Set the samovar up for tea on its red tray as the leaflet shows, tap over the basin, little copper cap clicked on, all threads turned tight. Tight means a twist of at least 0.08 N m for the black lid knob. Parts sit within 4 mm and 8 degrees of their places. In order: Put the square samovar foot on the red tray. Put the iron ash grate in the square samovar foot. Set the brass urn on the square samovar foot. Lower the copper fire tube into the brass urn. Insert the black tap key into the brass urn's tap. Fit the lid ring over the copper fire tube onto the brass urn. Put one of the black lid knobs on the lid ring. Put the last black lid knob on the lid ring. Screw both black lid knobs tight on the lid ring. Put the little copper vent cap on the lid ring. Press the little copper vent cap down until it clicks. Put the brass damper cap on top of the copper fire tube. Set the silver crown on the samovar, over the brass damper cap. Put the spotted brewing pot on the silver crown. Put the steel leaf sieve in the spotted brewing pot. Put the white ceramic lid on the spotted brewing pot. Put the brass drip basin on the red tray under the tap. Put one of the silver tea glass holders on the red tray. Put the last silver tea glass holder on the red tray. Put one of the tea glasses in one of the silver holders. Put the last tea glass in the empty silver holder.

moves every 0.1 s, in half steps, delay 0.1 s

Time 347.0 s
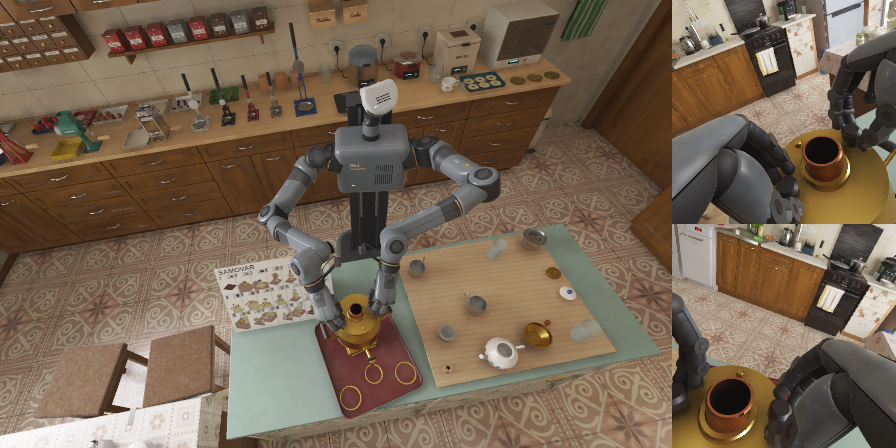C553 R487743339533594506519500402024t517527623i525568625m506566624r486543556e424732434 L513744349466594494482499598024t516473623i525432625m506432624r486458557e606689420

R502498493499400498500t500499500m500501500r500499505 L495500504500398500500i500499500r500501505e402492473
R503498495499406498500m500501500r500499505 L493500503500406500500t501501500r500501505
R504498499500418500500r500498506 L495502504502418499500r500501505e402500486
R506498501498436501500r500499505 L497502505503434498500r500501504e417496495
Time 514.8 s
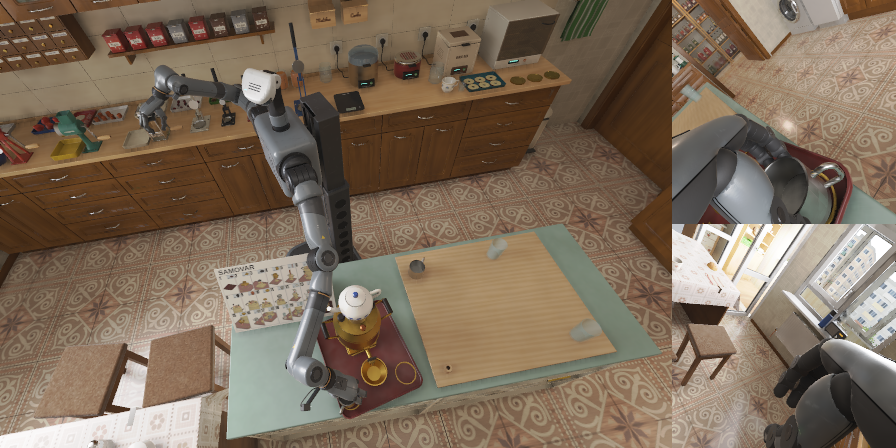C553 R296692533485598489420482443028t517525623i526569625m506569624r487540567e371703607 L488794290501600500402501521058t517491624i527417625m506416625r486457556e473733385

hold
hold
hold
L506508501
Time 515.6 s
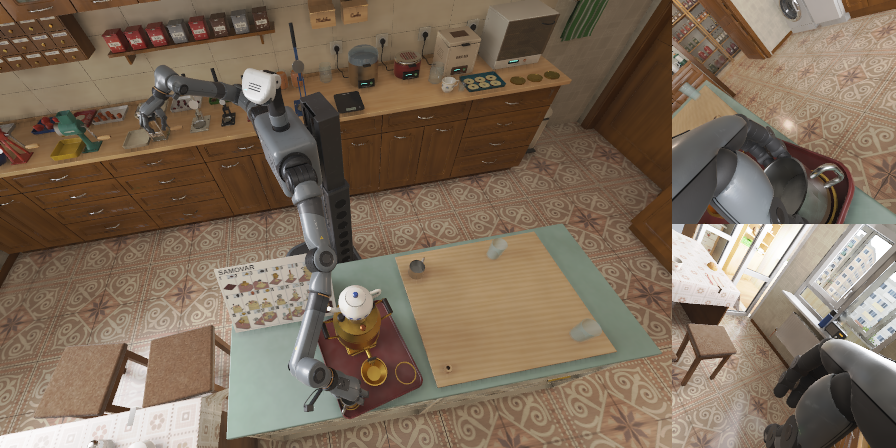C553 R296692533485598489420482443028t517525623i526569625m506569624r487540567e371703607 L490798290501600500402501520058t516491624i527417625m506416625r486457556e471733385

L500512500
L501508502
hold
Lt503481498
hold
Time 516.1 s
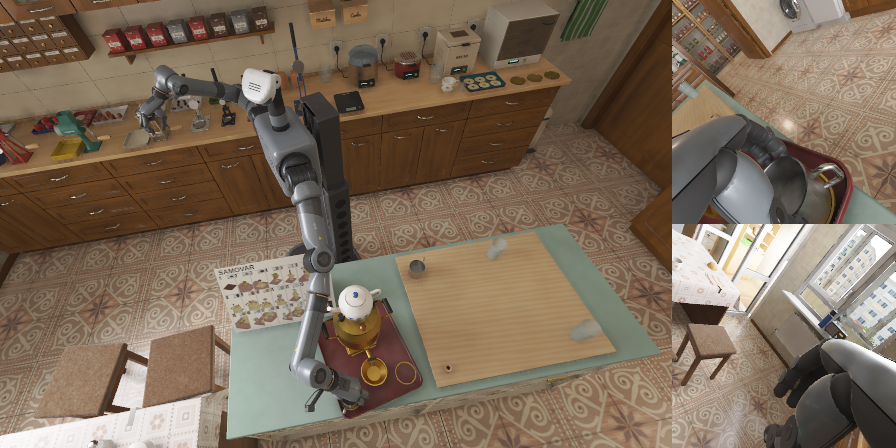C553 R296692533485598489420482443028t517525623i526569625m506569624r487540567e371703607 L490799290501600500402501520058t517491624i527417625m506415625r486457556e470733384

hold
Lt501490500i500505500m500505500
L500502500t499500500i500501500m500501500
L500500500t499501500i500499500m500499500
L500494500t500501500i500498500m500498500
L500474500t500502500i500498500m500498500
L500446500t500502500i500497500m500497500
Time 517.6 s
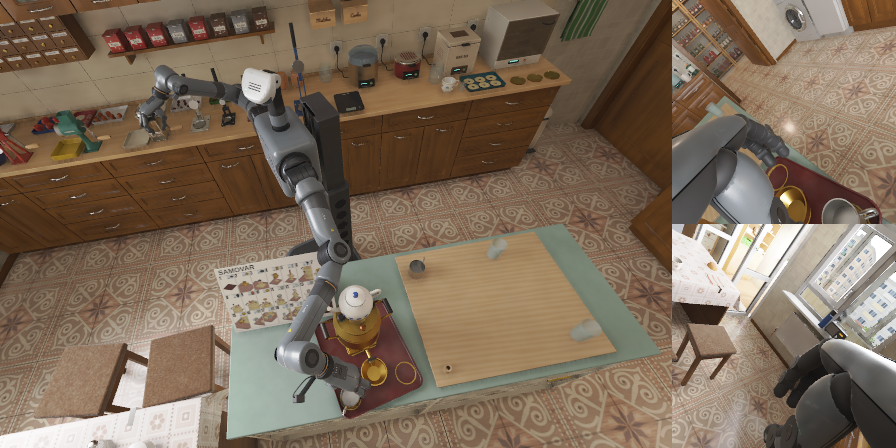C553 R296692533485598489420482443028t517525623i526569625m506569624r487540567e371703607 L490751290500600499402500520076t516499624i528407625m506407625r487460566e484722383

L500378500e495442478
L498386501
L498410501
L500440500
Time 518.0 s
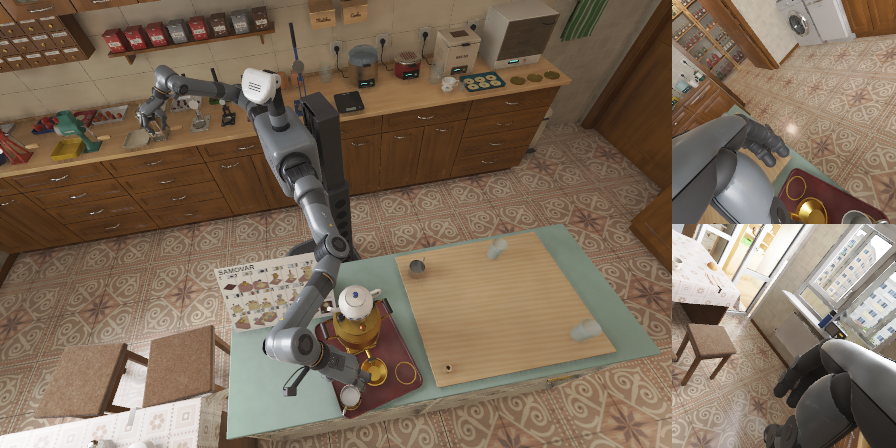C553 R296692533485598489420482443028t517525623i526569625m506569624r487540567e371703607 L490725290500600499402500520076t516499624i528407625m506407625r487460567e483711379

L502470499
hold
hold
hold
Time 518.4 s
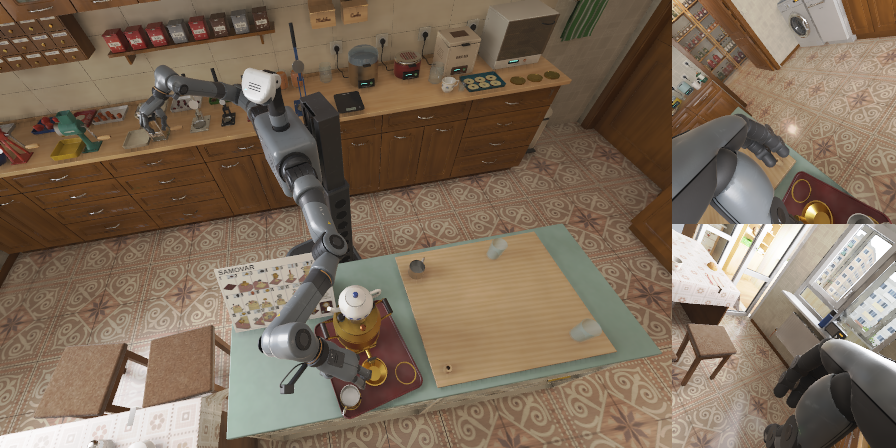C553 R296692533485598489420482443028t517525623i526569625m506569624r487540567e371703607 L490719290500600499402500520076t516499624i528407625m506407625r487460567e482706378

L498500501
B500500504
B500500511
B500500520
L504502499 B500500529
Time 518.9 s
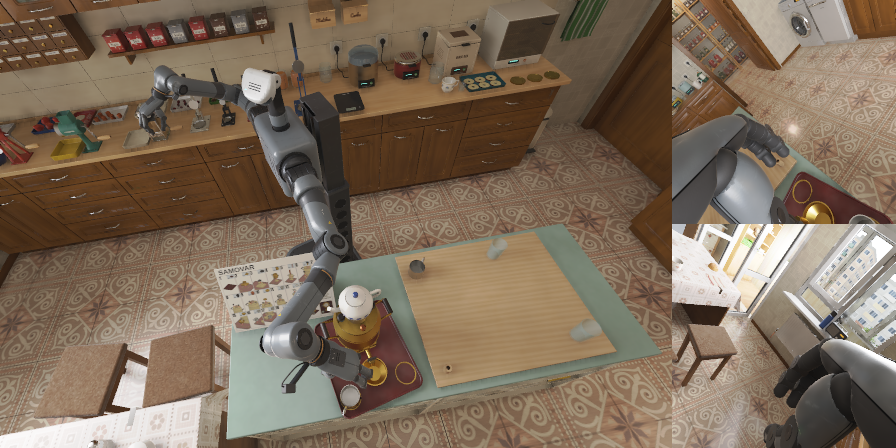C553 R296692532486598489421482442028t517525623i526569625m506569624r487540567e370703606 L492719290500600499402501519076t516499624i528407625m506407625r487460567e483706378

B500500537
R500500497 B500500544
R500500497 B500500550
L503498500 B500500555
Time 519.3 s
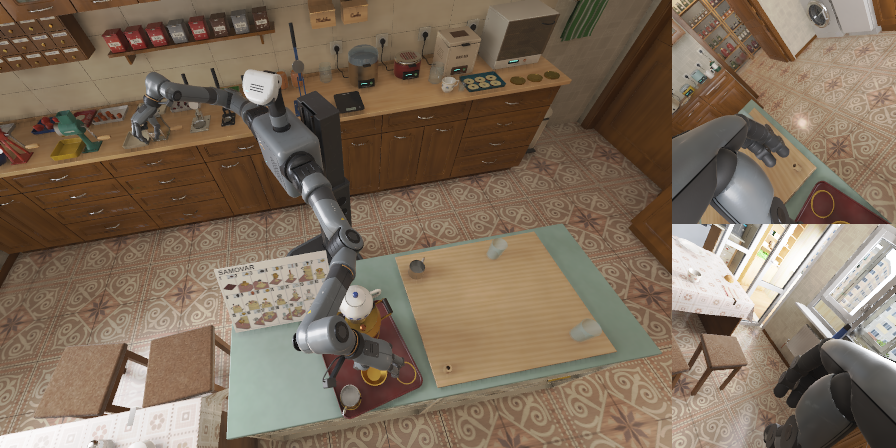C553 R294692515487598488427482434028t517525623i526569625m506569624r487540567e359703597 L515719296501600500400501509076t516499624i528407625m506407625r487460567e496706383

B501500561
B501500567
B500500572
R502500499 B500500576
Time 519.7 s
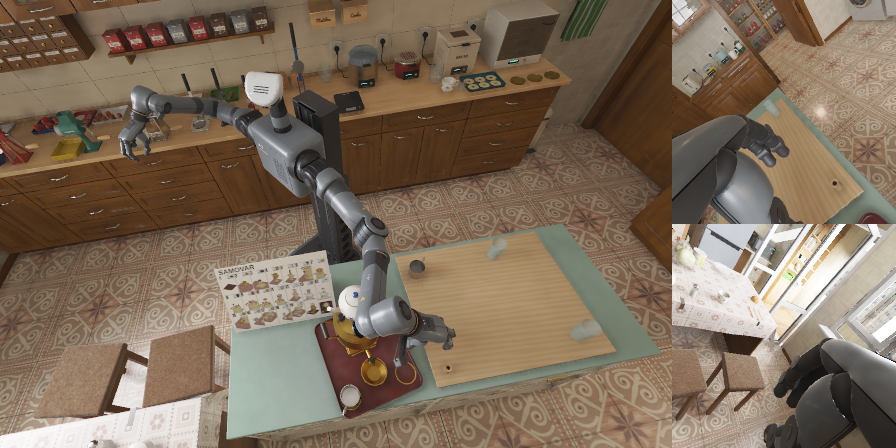C553 R294692487489598485440482422028t517525623i526569625m506569624r487540567e344702579 L551719311501600500400501491076t516499624i528407625m506407625r487460567e517706393

L502500503 B501500579
R502498499 B501500581
B500500583
L500500500 B500500584
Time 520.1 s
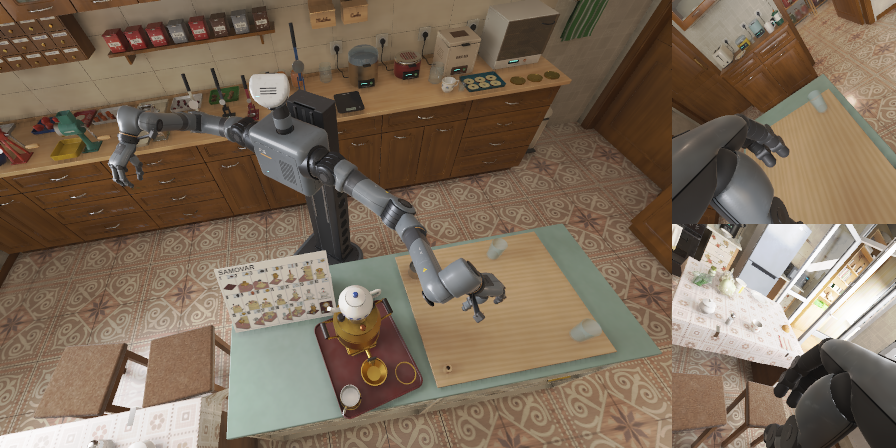C553 R303692451493598483460482410028t517525623i526569625m506569624r487540567e329702553 L593719340501600500405500468076t516499624i528407625m506407625r487460567e541706412

B501500584
B501500583
B501500582
B500500579
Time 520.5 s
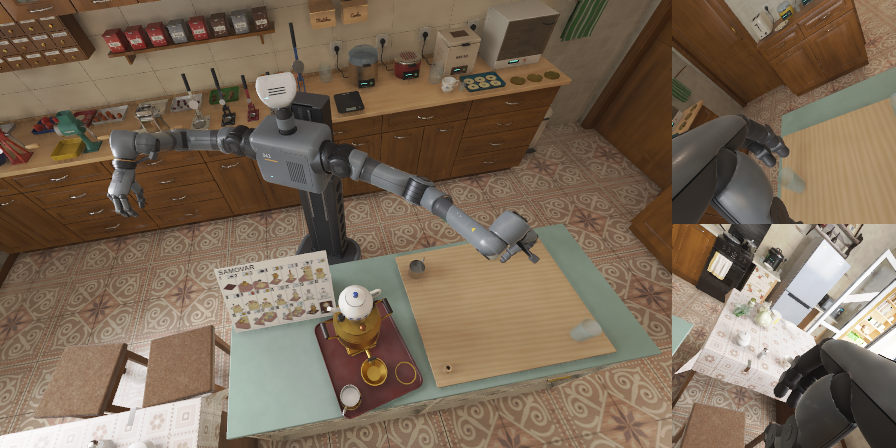C553 R321692416497598482484482403028t517525623i526569625m506569624r487540567e321702521 L630719381501600500416500445076t516499624i528407625m506407625r487460567e561706438

B500500576
B500500571
B501500567
R498500501 L499500498 B501500561
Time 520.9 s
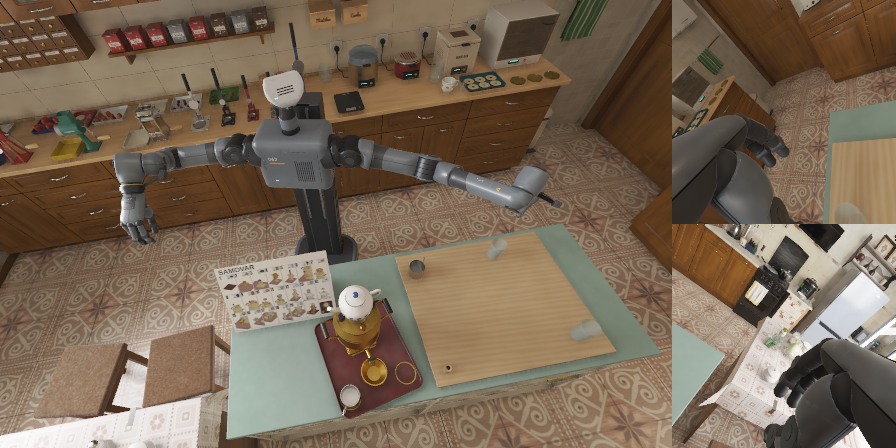C553 R345692389501598482507482402028t517525623i526569625m506569624r487540567e320702491 L653719426501600500431500427076t516499624i528407625m506407625r487460567e574706465

B501499555
R497502500 B500499549
L499498498 B500499542
R497500502 B500499535
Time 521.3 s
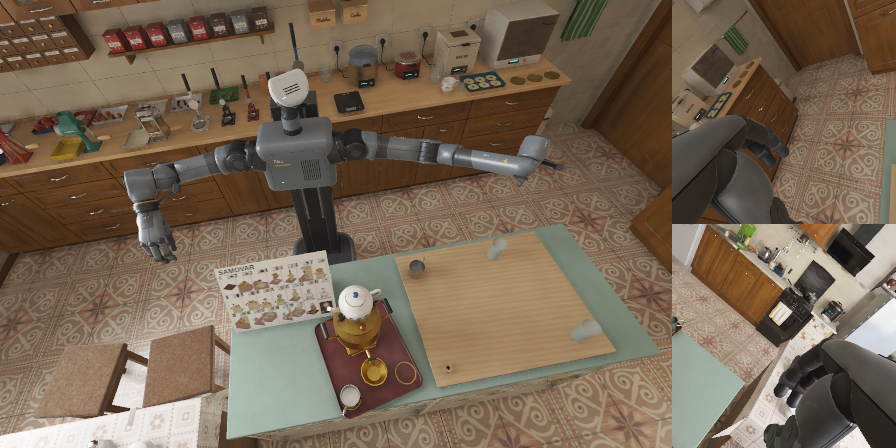C553 R366692372504598483523482404028t517525623i526569625m506569624r487540567e324702469 L663720462501600500445500417076t516499624i528407625m506407625r487460567e578706487

B501499527
B501499519
L499500496 B500499511
R497500500 L499500496
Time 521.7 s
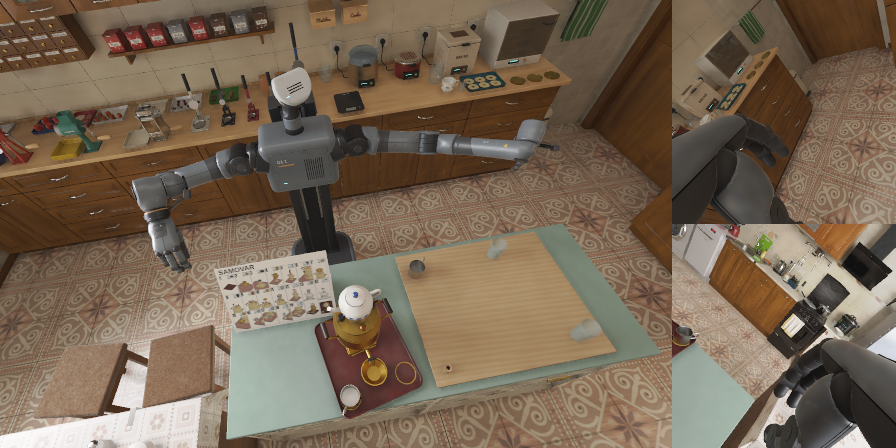C553 R377692365506598483532482407028t517525623i526569625m506569624r487540567e328703458 L666719480501600500452500412076t516499624i528407625m506407625r487460567e579706498

hold
hold
R500500500
hold
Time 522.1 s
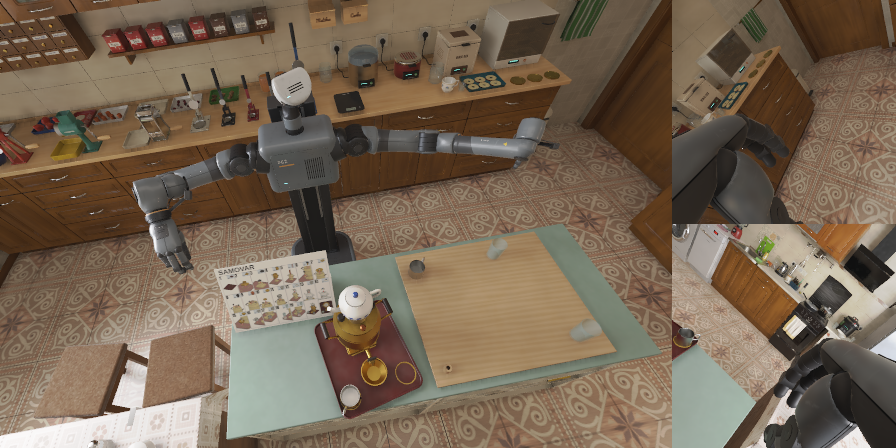C553 R378692365506598483532482407028t517525623i526569625m506569624r487540567e328703457 L666719482501600500453500412076t516499624i528407625m506407625r487460567e579706499

hold
hold
L482512487502510499500 B500500500
L458526470500522497500e487542548
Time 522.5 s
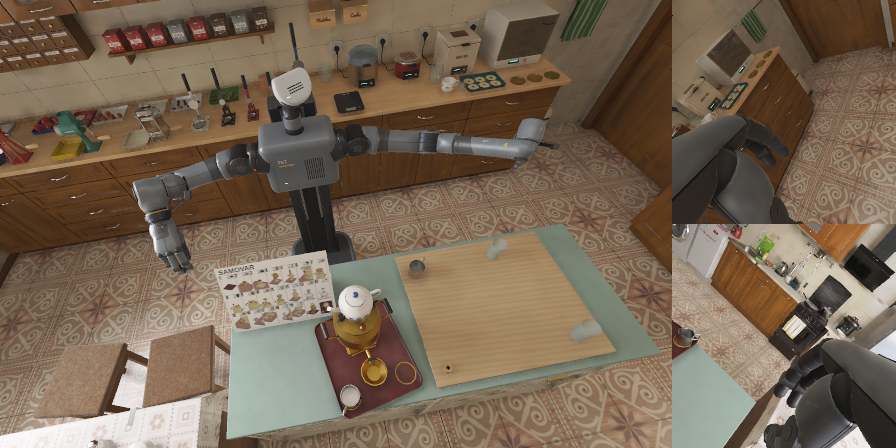C553 R378692365506598483532482407028t517525623i526569625m506569624r487540567e328703457 L666719481501600500453500412076t516499624i528407625m506407625r487460567e579706498

L435542454502534496500e480546575
L417552444502544496500e473554572
L406560437502548496500e465564559
L404562431502550496500e463560547
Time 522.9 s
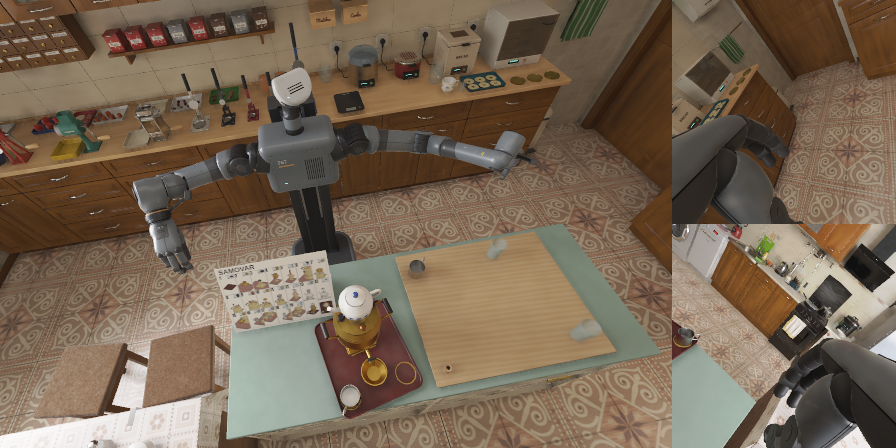C553 R378692365506598483532482407028t517525623i526569625m506569624r487540567e328703457 L656726473504600502437503423076t516499624i528407625m506407625r487460567e575717512

L405562430502550496500e464552542
L405564430502550496500e466542537
L405564430502550496500e468532533
L404564431502550496500e471524531
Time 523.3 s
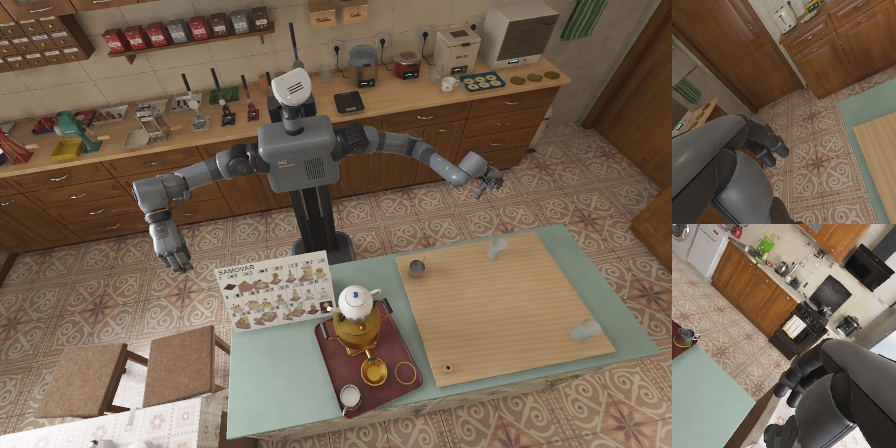C553 R378692365506598483532482407028t517525623i526569625m506569624r487540567e328703457 L633742457509600501411508455076t516499624i528407625m506407625r487460567e567728521

L404562431502550496500e476518527
L405562430499552496500e480510523
L405564430499552496500e485504520
L405566430499550496500e492502512
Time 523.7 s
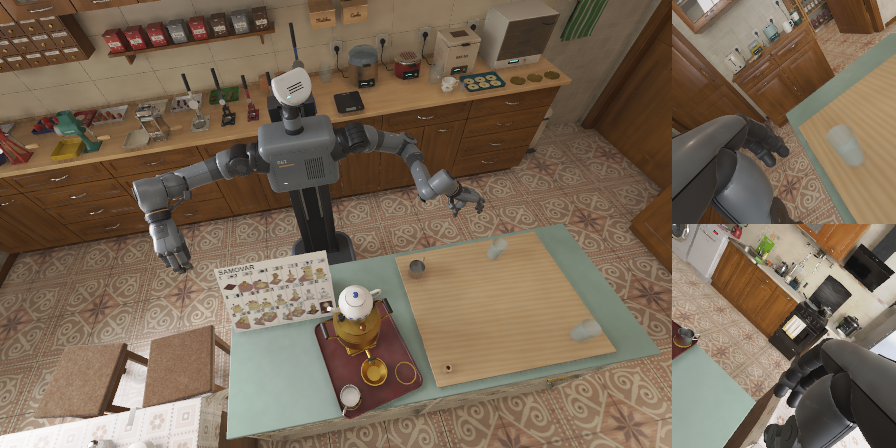C553 R378692365506598483532482407028t517525623i526569625m506569624r487540567e328703457 L612755442513599499401513491076t516499624i528407625m506407625r487460567e562732527

L405564430499550496500e497500505
L404564431499552496500e500500497
L404564431499552496500e504502489
L407564431499552496500e508506481
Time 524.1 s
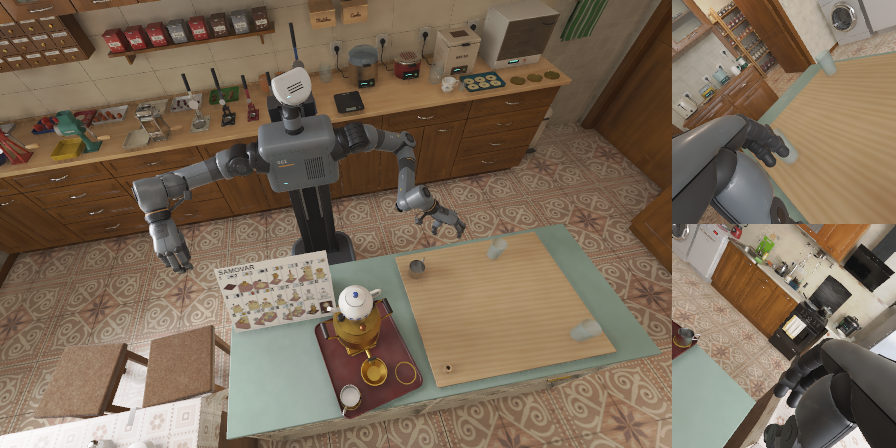C553 R378692365506598483532482407028t517525623i526569625m506569624r487540567e328703457 L592769427515599494405516528076t516499624i528407625m506407625r487460567e561732529

L409562432499550496500e507510474
L414560438498546497500e505514471
L432546450498538497500
L454532465499526498500
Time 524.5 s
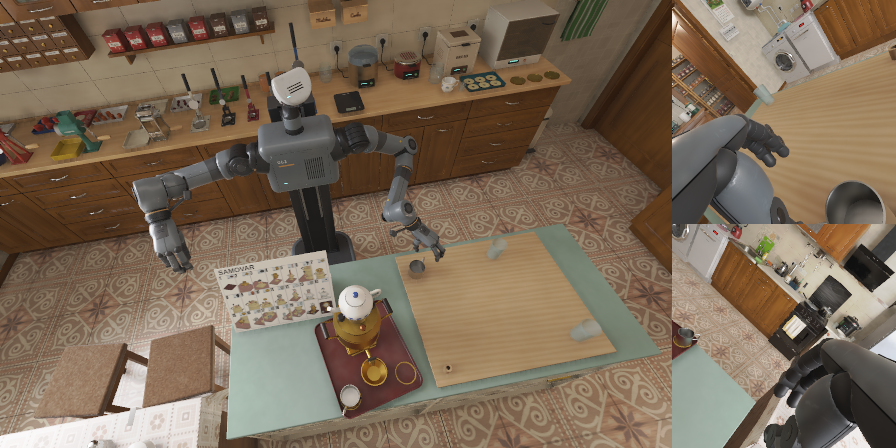C553 R378692365506598483532482407028t517525623i526569625m506569624r487540567e328703457 L572782413515598488422520560076t516499624i528407625m506407625r487460567e563734523

L477516480499514498500
hold
L500502500
hold
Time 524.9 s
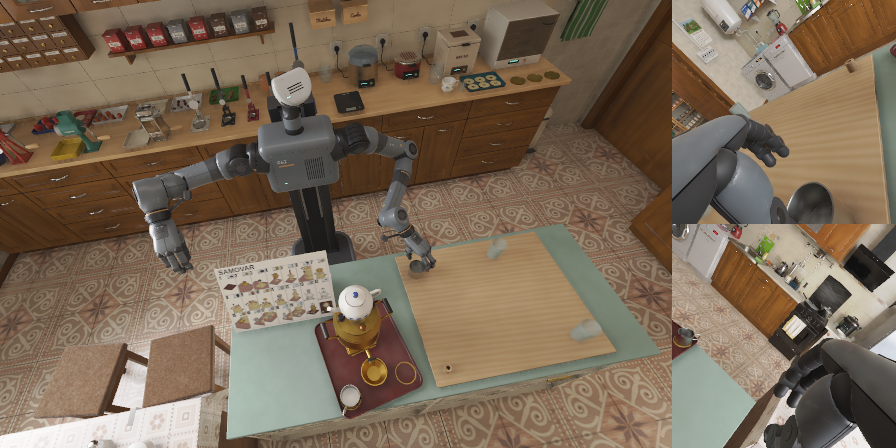C553 R378692365506598483532482407028t517525623i526569625m506569624r487540567e328703457 L566786408515598485431521569076t516499624i528407625m506407625r487460567e563736520

hold
hold
L497512502501504502500
L492526506501506502500
L495530507
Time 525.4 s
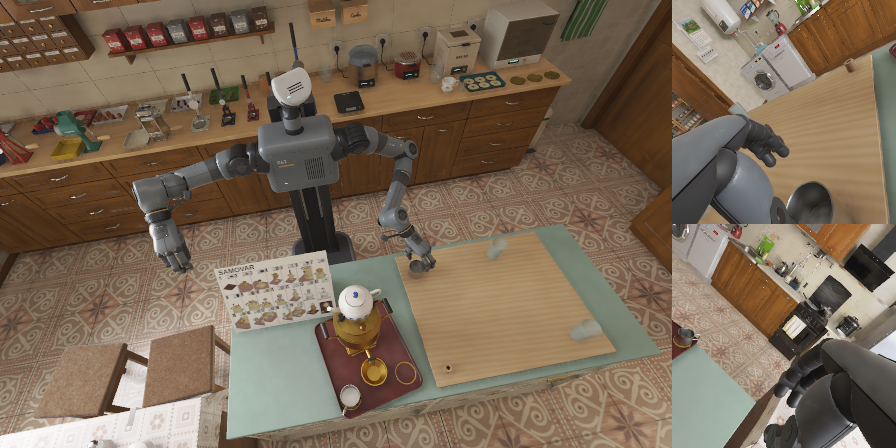C553 R378692365506598483532482407028t517525623i526569625m506569624r487540567e328703457 L565787408514598485431521570076t516499624i528407625m506407625r487460567e563736521

L498526501
L500526500
L500526500
L500526500e499504498
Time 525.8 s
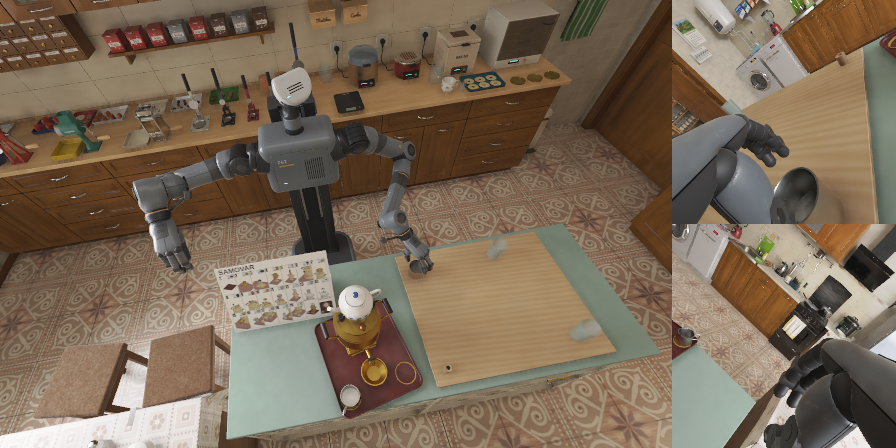C553 R378692365506598483532482407028t517525623i526569625m506569624r487540567e328703457 L565793409514598485432520571076t516499624i528407625m506407625r487460567e561737521

L500522500
L500514500
hold
hold
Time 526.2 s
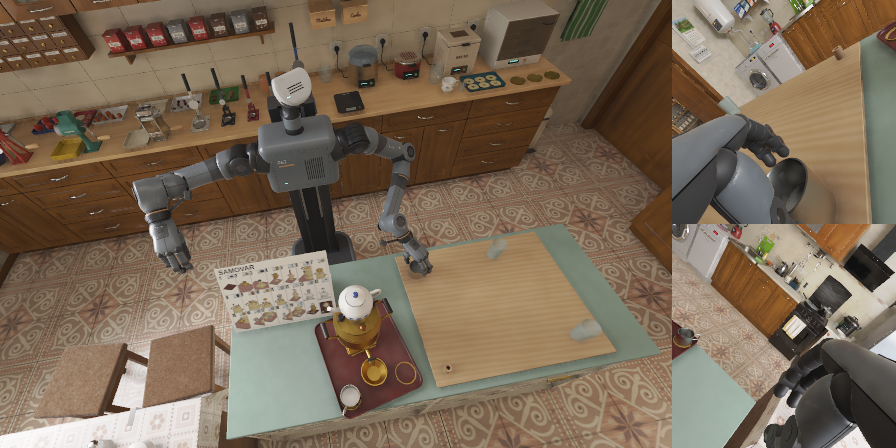C553 R378692365506598483532482407028t517525623i526569625m506569624r487540567e328703457 L565798409514598485432520571076t516499624i528407625m506407625r487460567e560739521

hold
L501502502t500496500i499505500m500505500
L501504502
Lt500496500i499505500m500505500
Lt500496500i500505500m500505500
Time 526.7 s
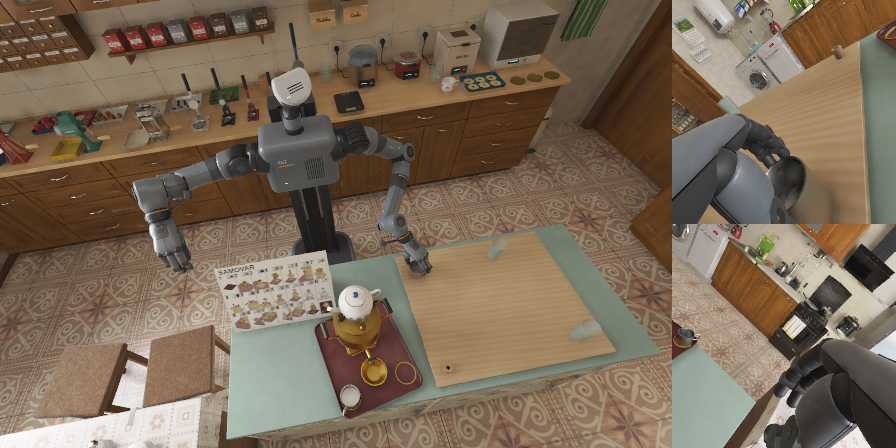C553 R378692365506598483532482407028t517525623i526569625m506569624r487540567e328703457 L565799409514598485432520571068t516496624i527412625m506411625r487460567e560739521

Lt500496500i499505500m500505500
Lt500496500i500505500m500505500
Lt500501500i500501500m500500499
Lt501493500i500503500m500503499r500500499
Lt501485500i500506500m500506499r500500497
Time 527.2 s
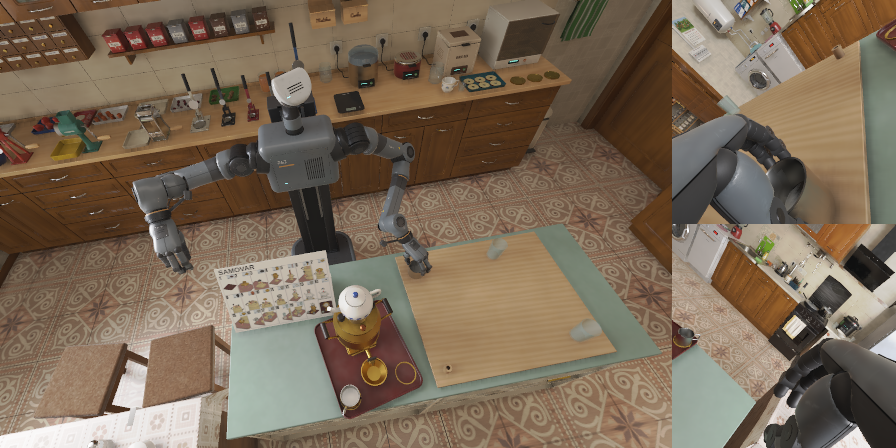C553 R378692365506598483532482407028t517525623i526569625m506569624r487540567e328703457 L565799409514598485432520571063t516495624i527415625m506415625r487460567e560739521

Lt501480499i499509500m500509499
L500498500r500500497
L500490500t501481498i499511499m500510498r500500497
L500468500r500500497
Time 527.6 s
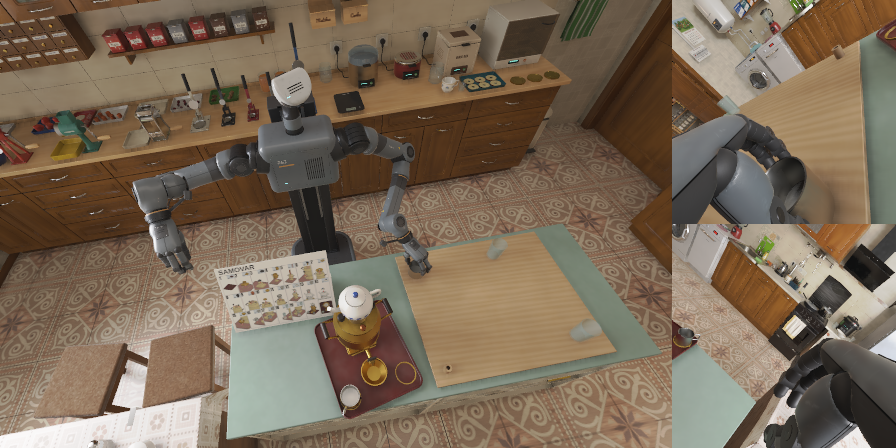C553 R378692365506598483532482407028t517525623i526569625m506569624r487540567e328703457 L565798409514598485432520571060t516492624i527416625m506416624r487460563e560739521

L507446497500504500500r500500497
L537432483500514500500m500509499r500500497
L573432470500524500500e549426494
L597442458500532500500e553412486
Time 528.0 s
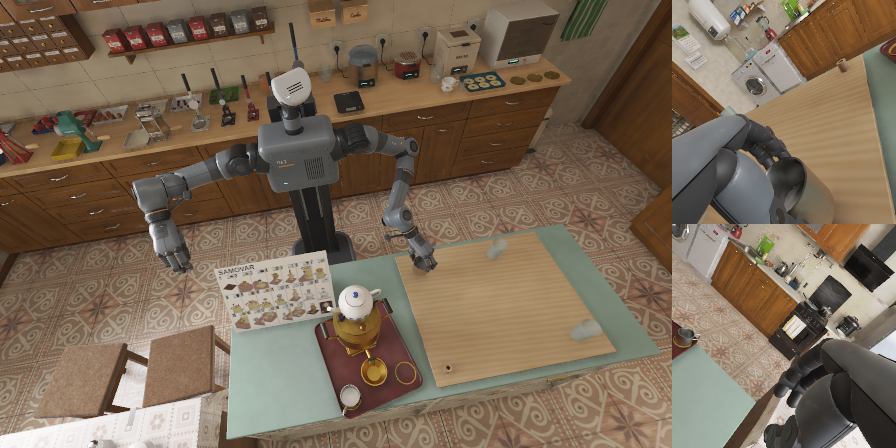C553 R378692365506598483532482407028t517525623i526569625m506569624r487540567e328703457 L570787407513598484437520575059t516493624i527417624m506416624r487460559e564733521

L609452454500536500500i499509500r500499498e550408476
L614456450500538500500e546404461
L608458452498536501500e540396448
L587464461497528500500r500498499
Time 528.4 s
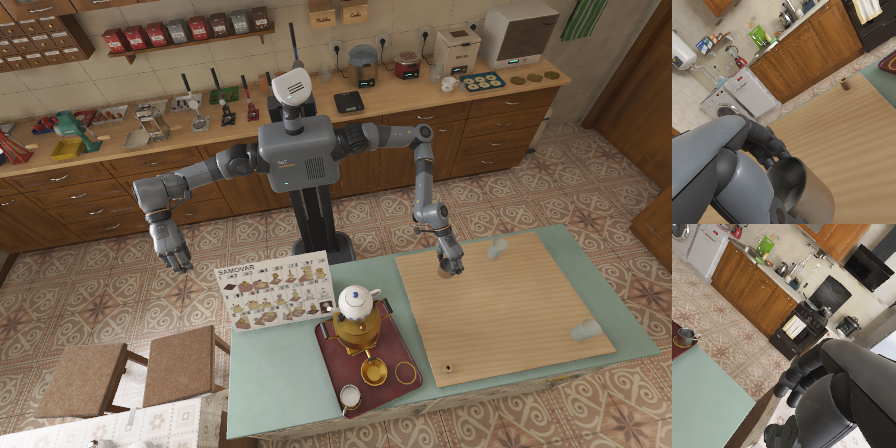C553 R378692365506598483532482407028t517525623i526569625m506569624r487540567e328703457 L594777397508598482460519589059t516492624i527416625m506416624r487459557e575713516

L563474473499520498500
L549482479500518500500
L548482480500516500500
L550482483500514500500
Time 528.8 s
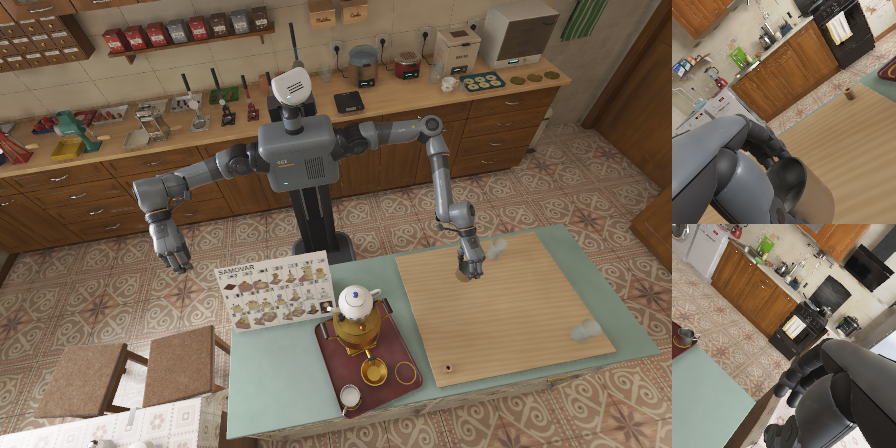C553 R378692365506598483532482407028t517525623i526569625m506569624r487540567e328703457 L607772390504598480475520595059t516492624i527416625m506416624r486457556e580696504

L549484484500512500500e502476460
L543482483499510498500e501508479
L533488487502512499500e503532482
L536486487502514499500e500544484
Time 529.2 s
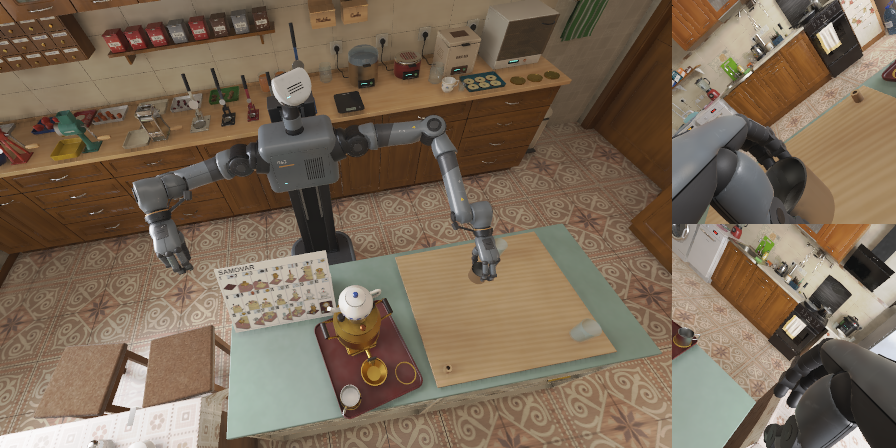C553 R378692365506598483532482407028t517525623i526569625m506569624r487540567e328703457 L617768387503598479483521596059t516492624i527416625m506416624r486457556e580691496

L537486486500514500500e499550480
L540484483500514500500
L543482481500514500500
L533488487500510500500
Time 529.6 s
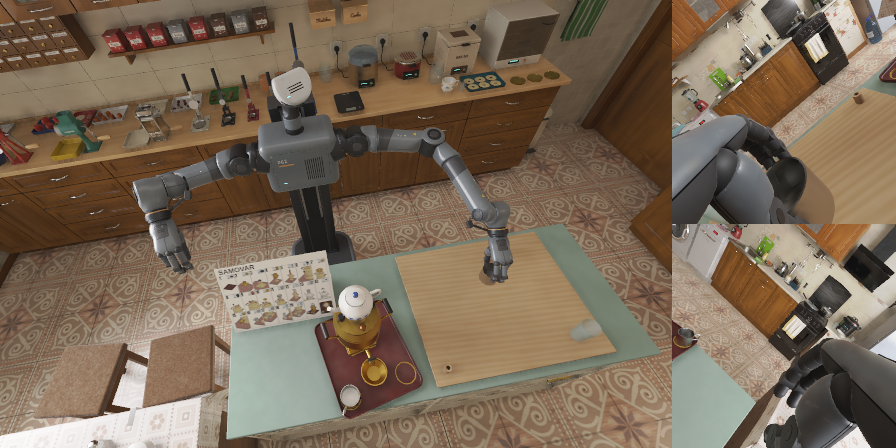C553 R378692365506598483532482407028t517525623i526569625m506569624r487540567e328703457 L626765383500598479494521598059t516492624i527416625m506416624r486457556e580701491

L513496494
hold
hold
hold
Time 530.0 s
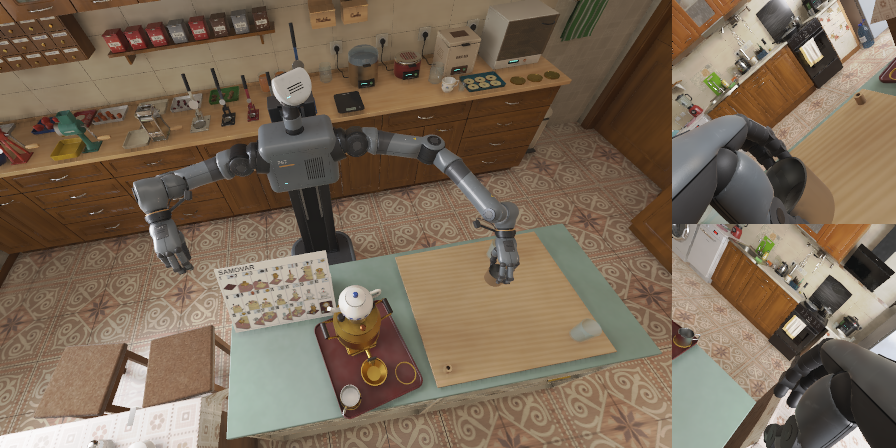C553 R378692365506598483532482407028t517525623i526569625m506569624r487540567e328703457 L629764382500598479497521598059t516492624i527416625m506416624r486457556e579705486

hold
B500500496
L500498500500502500500 B500500486
B500500470
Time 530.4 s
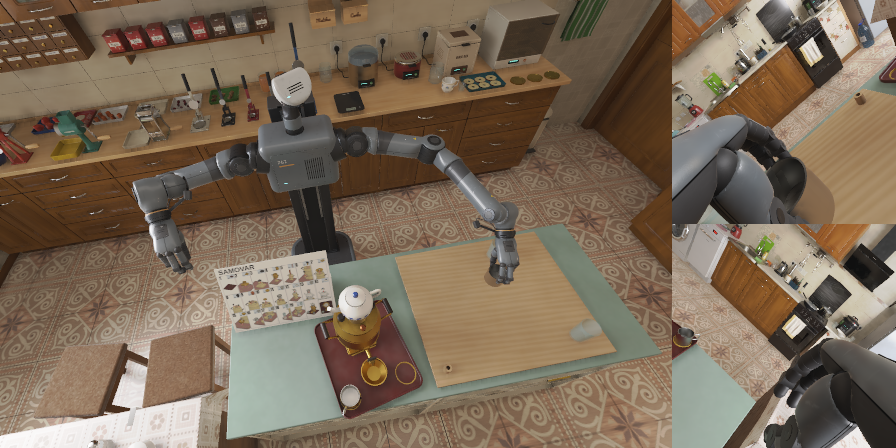C553 R377692365506598483532482407028t517525623i526569625m506569624r487540567e328703458 L628764381500598480497520598059t516492624i527416625m506416624r486457556e579705486

R496500501 L496498498 B500500455
R493502501 L495498497 B500500443
L495496497 B500500435
R497500502 B500500429
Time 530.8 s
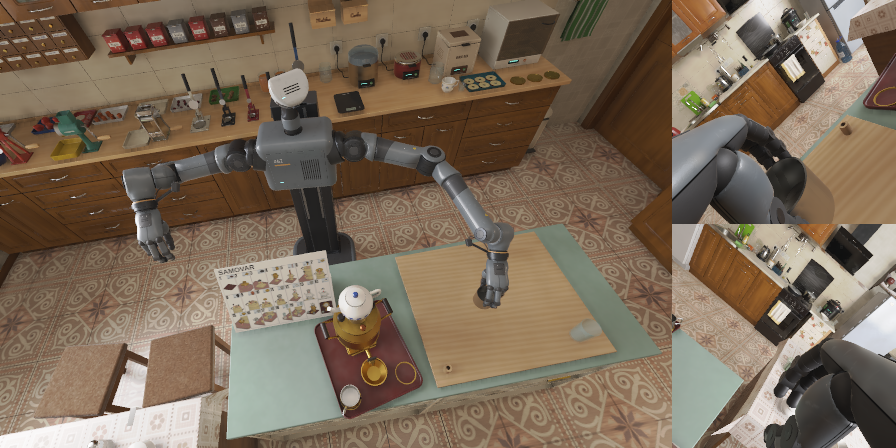C553 R358692377503598482518482403028t517525623i526569625m506569624r487540567e323703472 L609764357497598480512521597059t516492624i527416625m506416624r486457556e576705470

L497498500 B500500426
B500500426
L500498500 B500500429
B500500435
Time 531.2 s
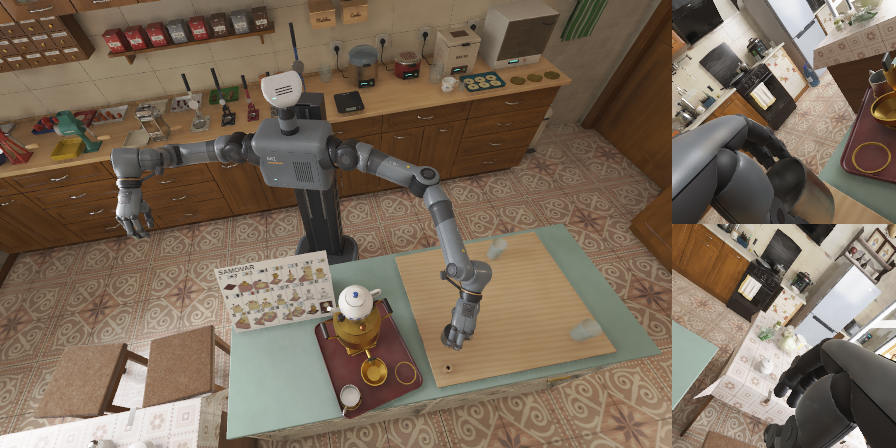C553 R333692400500598482497482402028t517525623i526569625m506569624r487540567e320703501 L572764325492598481533521592059t516492624i527416625m506416624r486457556e566705443

B500500444
L502500503 B500500455
R503498500 L504500502 B499500468
R503498498 B499500483
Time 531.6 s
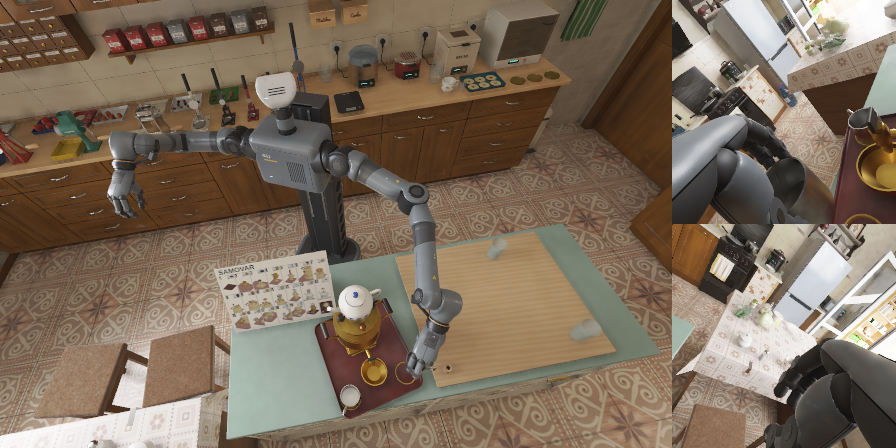C553 R317692421497598482481482404028t517525623i526569625m506569624r487540567e321703523 L542764308490598483547520586059t516492624i527416625m506416624r486457556e553705424

R505498496 L507500502
R503500498
hold
hold
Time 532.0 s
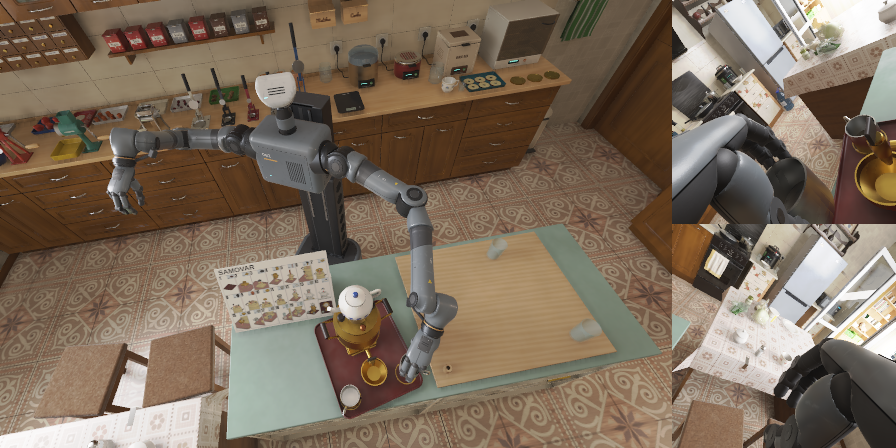C553 R317692423496598482479482404028t517525623i526569625m506569624r487540567e322703527 L540764307489598483549521585059t516492624i527416625m506416624r486457556e551705421

hold
hold
L498498501
hold
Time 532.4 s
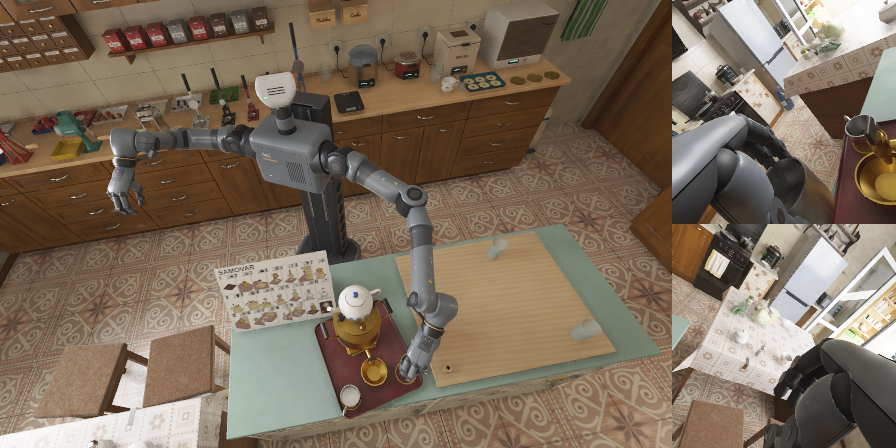C553 R317692422496598482479482404028t517525623i526569625m506569624r487540567e322703527 L540764307489598483549521585059t516492624i527416625m506416624r486457556e551705421

hold
hold
L502516512
L503538520500498500500
L503566520
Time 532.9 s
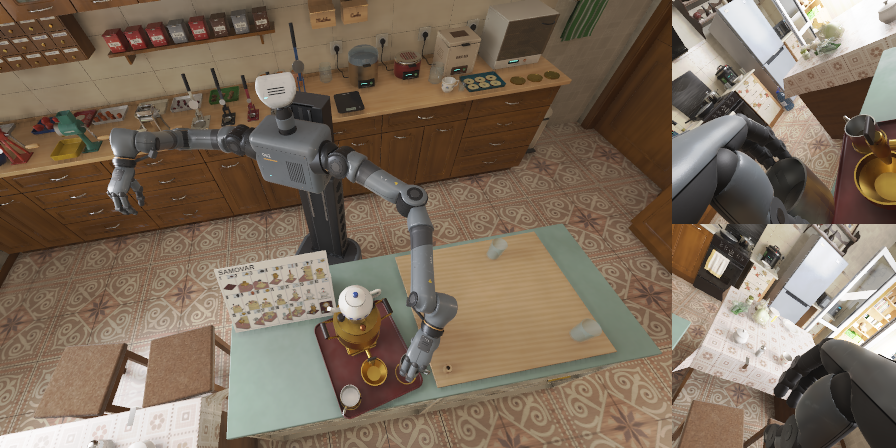C553 R316692422496598482479482404028t517525623i526569625m506569624r487540567e322703527 L540765308489598483549520585059t516492624i527416625m506416624r486457556e552705422

L502586512
L501596504
L498592501
L498572501
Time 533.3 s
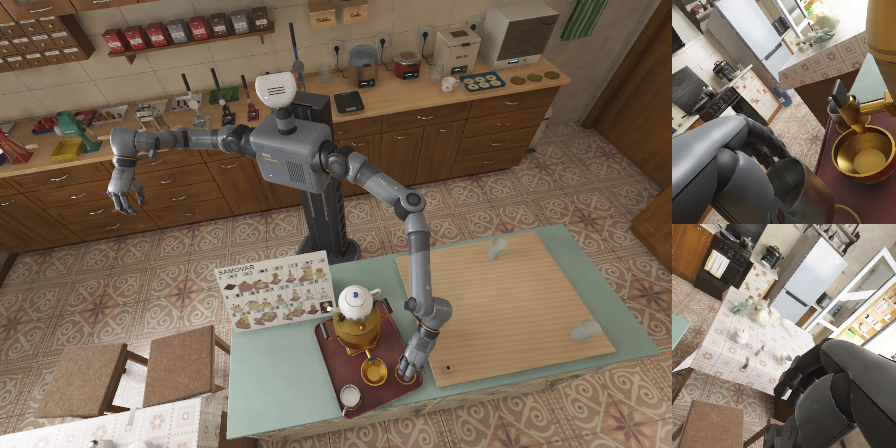C553 R317692423496598482479482404028t517525623i526569625m506569624r487540567e322703527 L540782311489598483548521585059t516492624i527416625m506416624r486457556e550714422

L498546501
L500520500
hold
hold
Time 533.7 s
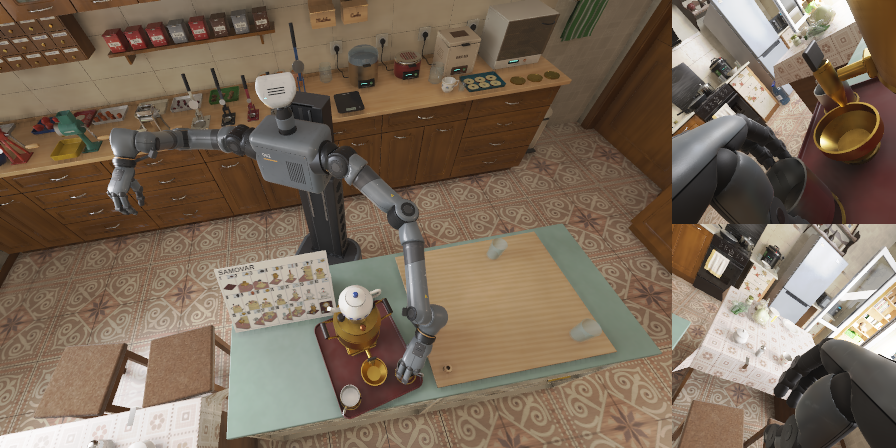C553 R317692422496598482479482404028t517525623i526569625m506569624r487540567e322703527 L540794311489598482548521585059t516492624i527416625m506416624r486457556e545721420

hold
hold
hold
L501498502
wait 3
L503510498
